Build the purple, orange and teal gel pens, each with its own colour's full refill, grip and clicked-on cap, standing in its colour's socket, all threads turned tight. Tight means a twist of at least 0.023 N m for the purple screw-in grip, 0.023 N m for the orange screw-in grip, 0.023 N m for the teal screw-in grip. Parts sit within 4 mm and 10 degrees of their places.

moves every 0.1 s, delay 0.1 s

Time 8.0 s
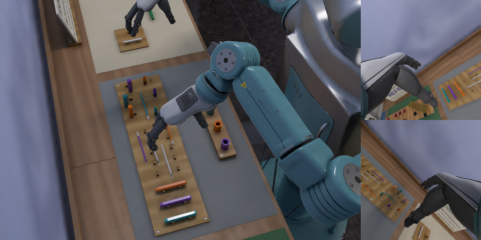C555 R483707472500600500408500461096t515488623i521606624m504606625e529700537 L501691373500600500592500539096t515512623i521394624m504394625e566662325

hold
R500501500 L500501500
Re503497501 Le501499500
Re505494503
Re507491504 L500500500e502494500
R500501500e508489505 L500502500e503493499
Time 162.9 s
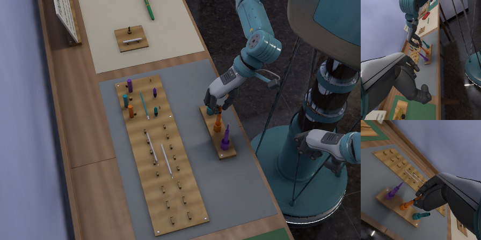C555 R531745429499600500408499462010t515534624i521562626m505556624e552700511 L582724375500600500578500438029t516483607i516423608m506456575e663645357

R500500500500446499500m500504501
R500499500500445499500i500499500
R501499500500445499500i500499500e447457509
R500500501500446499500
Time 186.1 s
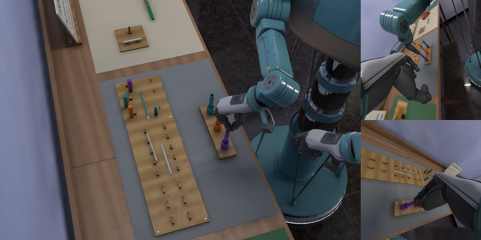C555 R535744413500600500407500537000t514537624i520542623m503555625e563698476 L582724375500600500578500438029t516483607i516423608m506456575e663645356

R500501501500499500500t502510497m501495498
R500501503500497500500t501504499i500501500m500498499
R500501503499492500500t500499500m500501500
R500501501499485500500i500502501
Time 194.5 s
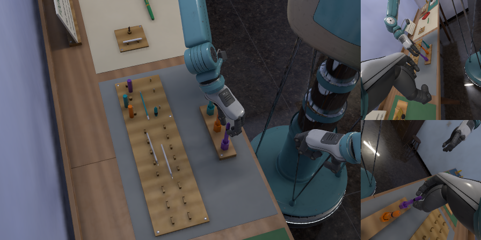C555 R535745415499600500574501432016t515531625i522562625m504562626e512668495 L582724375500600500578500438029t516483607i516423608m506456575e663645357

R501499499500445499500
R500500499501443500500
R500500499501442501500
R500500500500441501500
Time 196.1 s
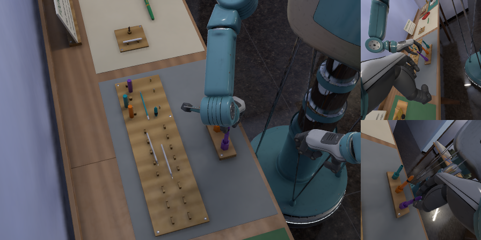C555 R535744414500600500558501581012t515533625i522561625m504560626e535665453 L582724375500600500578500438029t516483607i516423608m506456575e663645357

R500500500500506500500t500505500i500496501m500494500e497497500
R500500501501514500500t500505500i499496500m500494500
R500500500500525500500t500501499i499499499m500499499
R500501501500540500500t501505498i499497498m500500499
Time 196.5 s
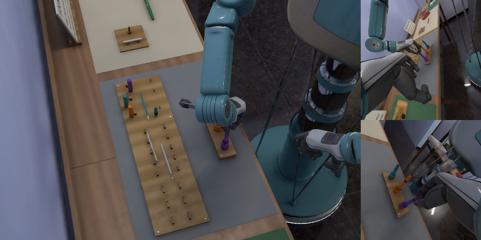C555 R535744414500600500570500571003t515537625i521558626m504553626e534664453 L582724375500600500578500438029t516483607i516423608m506456575e663645357

R500500501500552500500t502508497i500495498m500499499
R500500501500558500500t502511497i500493498m500498499e463508554
R500500500499560500500t502509497
R500499500499560499500t501509497i499493498m501498499
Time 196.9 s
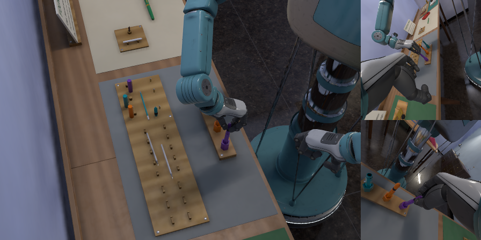C555 R535745414499600501600501503001t515539624i522558625m504553625e521668470 L582724375500600500578500438029t516483607i516423608m506456575e663645357

R500499500499558499500i499492497e481500555
R501500500499551499500
R501500500499544500500t502509497
R501500500500540500500
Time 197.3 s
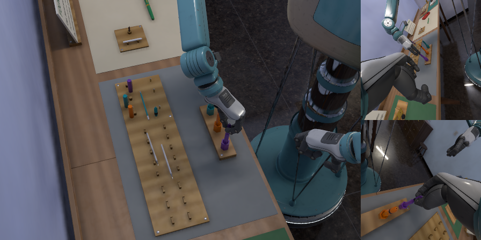C555 R535745414499600501572501431000t514539624i521558625m505552624e513668492 L582724375500600500578500438029t516483607i516423608m506456575e663645357

R501500500500538499500e500505522
R502500500499537499500
R501500499499537499500
R501500499500541500500
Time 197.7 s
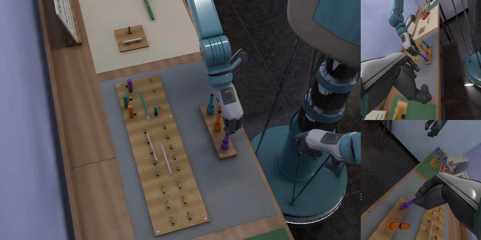C555 R536745414500600501526501403000t514539624i521557625m505552624e512670502 L582724375500600500578500438029t516483607i516423608m506456575e663645357

R500500498500549500500
R499500498500555501500
R498500499500558501500
R499500499500560501500
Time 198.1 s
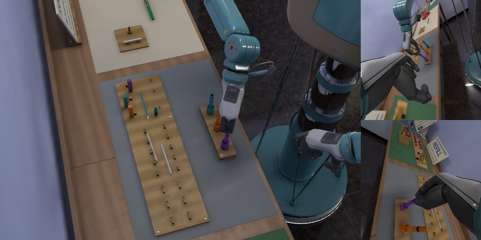C555 R536745414500600500456501410000t514539624i521557625m505552624e524684506 L582724375500600500578500438029t516483607i516423608m506456575e663645357

R499500499500561501500t504509497e547529468
R499500500500561500500
R499501500501560500500
R501501500502547500500
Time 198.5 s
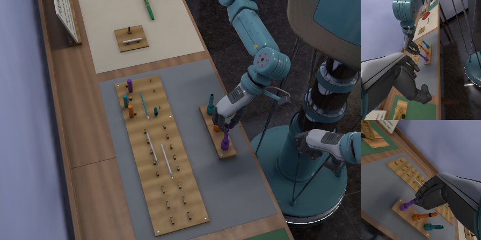C555 R535744413501600499403500477000t515539624i521557625m505552624e543696495 L582724375500600500578500438029t516483607i516423608m506456575e663645357

R502501501502524501500
hold
Rt502506498i499495498m499501500
R500500500
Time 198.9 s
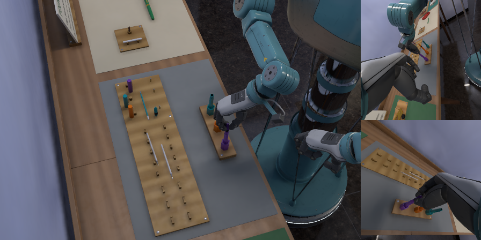C555 R535745414500600500400500509000t515539624i521558625m505552624e553698485 L582724375500600500578500438029t516483607i516423608m506456575e663645357

hold
Rt501503499i500497499
R500500500500499500500t500500501i500499500m501500500
R500500500500495500500t500499500i500501500m500501500
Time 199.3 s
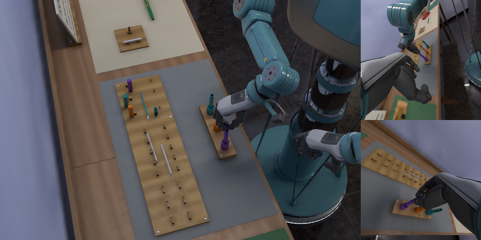C555 R535745414500600500400500508001t515539624i521559625m504552624e553698485 L582724375500600500578500438029t516483607i516423608m506456575e663645357

R500500500500489500500t500498500i500501500m500502500e489499509
R500500500500479500500t500498499i500502500m500503500
R500500500500467500500t500497500i500503500m500504501
R500500500500457499500t500494500i500504500m500509501
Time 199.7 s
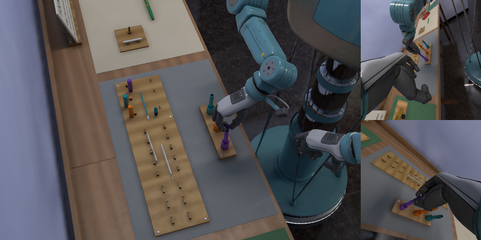C555 R535744414499600500401499485006t515536624i521560625m504554624e549698488 L582724375500600500578500438029t516483607i516423608m506456575e663645357

R500500500500449499500i500502500e458482535
R501500500500444500500
R501500501500442500500i500499500
R500500501500442499500
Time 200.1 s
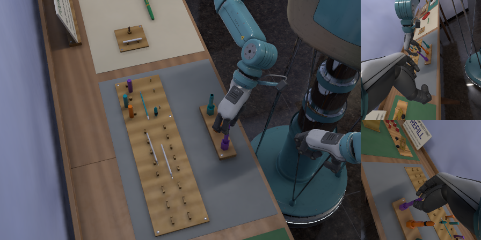C555 R535745414499600501439500421016t515531624i521563625m504562625e533691502 L582724375500600500578500438029t516483607i516423608m506456575e663645357

R500500501500444499500e458459504
R499499500500448499500
R498499500500456499500
R498499499500462499500
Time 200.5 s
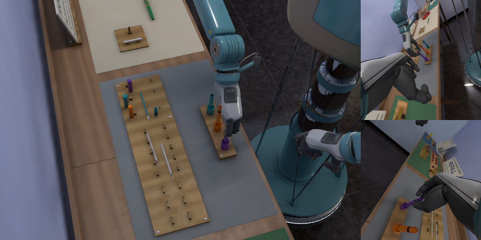C555 R536745414499600501513501401016t515531624i521562625m504563625e516675505 L582724375500600500578500438029t516483607i516423608m506456575e663645357

R498499500500464499500
R498499499500465499500
R499500499500464499500
R501500499500462499500
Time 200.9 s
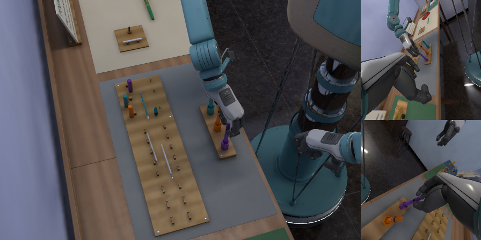C555 R535745414499600501561501420016t515531624i521562625m504563625e510666497 L582724375500600500578500438029t516483607i516423608m506456575e663645357

R501499499500455500500
R500499499500447500500
R500500499500443500500
R500500499500442500500
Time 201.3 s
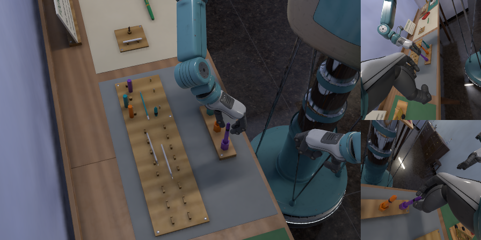C555 R535745414500600500597500478016t515531624i521562625m504563625e515668483 L582724375500600500578500438029t516483607i516423608m506456575e663645357

R501500500500442500500
R500500500500442501500
R500500500500442501500
R499500500501445501500
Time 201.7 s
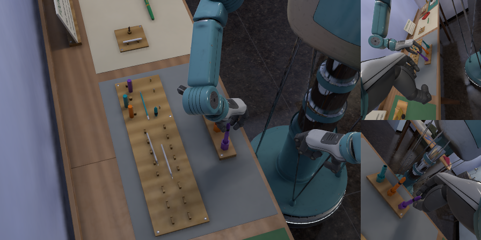C555 R535745414501600499582500558016t515531624i521562625m504563625e528666460 L582724375500600500578500438029t516483607i516423608m506456575e663645357

R499500500501465502500
R499500500500486502500
hold
hold
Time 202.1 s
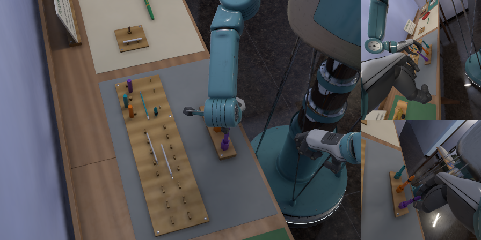C555 R535744414500600500551500586016t515531624i521562625m504563625e536665451 L582724375500600500578500438029t516483607i516423608m506456575e663645357

R500501500500501500500t500502500i500497500m500498500
R500501500501502500500t500505500i500495500m500496500
R500500500500503501500i500495500
R500500500500506501500t500504500i500495500m500496500
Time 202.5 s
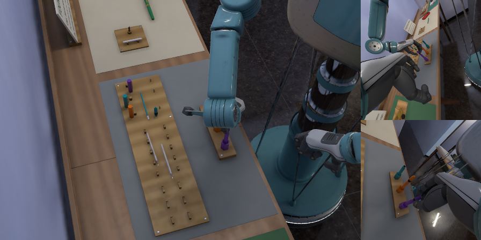C555 R535745414500600500552500585011t515534624i521559625m504560625e537665451 L582724375500600500578500438029t516483607i516423608m506456575e663645357

R499500500500514500500t500504500i500495500m500496500e493498504
R500500500500525500500t500499500i500499500m500496500
R500500500500540500500m500495500
R500501501500553500500i500501499m500495500
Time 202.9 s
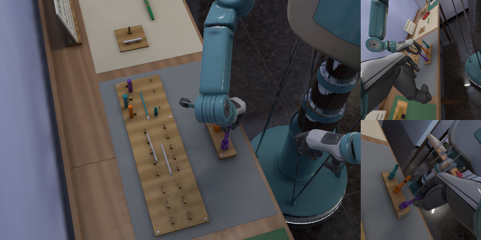C555 R535745414499600500574500568006t515535625i521556626m504556625e533665453 L582724375500600500578500438029t516483607i516423608m506456575e663645357

R499500501499558500500m500495500e462506551
R499500500499559500500t501505499i500496499m500501500
R500500500499560499500t501509498i499493499m500501499
R501500500499559499500t501512497i499491498m500500499e477502558
